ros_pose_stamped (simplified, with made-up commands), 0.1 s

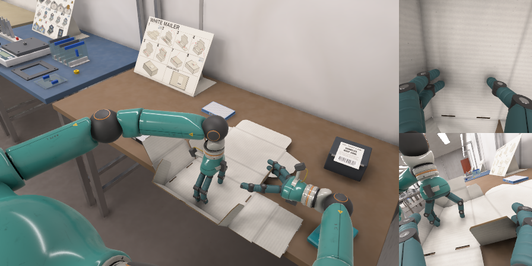R 576 -288 934, 13 99 -9, 95 -15 -26, 126, tips 0 -88 137, 12 87 139, -12 89 137. L 511 -170 869, -1 0 -100, 99 -15 -1, 82, tips 0 48 145, 12 -55 146, -12 -47 146. Base. Camera -74 -439 1577, 70 38 -60, 48 -88 1
right_pose: {position: {x: 0.5763, y: -0.2875, z: 0.9337}, orientation: {x: -0.616, y: -0.409, z: -0.444, w: 0.507}}
right_gripper: {position: 0.1261}
right_thumb: {thumb_x: 0.0000, thumb_y: -0.0883, thumb_z: 0.1374}
right_index: {index_x: 0.0115, index_y: 0.0873, index_z: 0.1387}
right_middle: {middle_x: -0.0115, middle_y: 0.0888, middle_z: 0.1372}
left_pose: {position: {x: 0.5105, y: -0.1698, z: 0.8687}, orientation: {x: -0.759, y: -0.651, z: 0.004, w: 0.002}}
left_gripper: {position: 0.0821}
left_thumb: {thumb_x: 0.0000, thumb_y: 0.0484, thumb_z: 0.1453}
left_index: {index_x: 0.0115, index_y: -0.0548, index_z: 0.1464}
left_middle: {middle_x: -0.0115, middle_y: -0.0469, middle_z: 0.1464}
base: {forward: 0.0000, left: 0.0000, turn_left: 0.000}

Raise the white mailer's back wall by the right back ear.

right_pose: {position: {x: 0.5630, y: -0.2845, z: 0.9448}, orientation: {x: -0.607, y: -0.417, z: -0.450, w: 0.504}}
right_thumb: {thumb_x: 0.0000, thumb_y: -0.0881, thumb_z: 0.1376}
right_index: {index_x: 0.0115, index_y: 0.0872, index_z: 0.1388}
right_middle: {middle_x: -0.0115, middle_y: 0.0868, middle_z: 0.1383}
left_pose: {position: {x: 0.5100, y: -0.1692, z: 0.8549}, orientation: {x: -0.761, y: -0.648, z: 0.009, w: 0.013}}
left_gripper: {position: 0.0912}
left_thumb: {thumb_x: 0.0000, thumb_y: 0.0538, thumb_z: 0.1453}
left_index: {index_x: 0.0115, index_y: -0.0542, index_z: 0.1462}
left_middle: {middle_x: -0.0115, middle_y: -0.0525, middle_z: 0.1467}
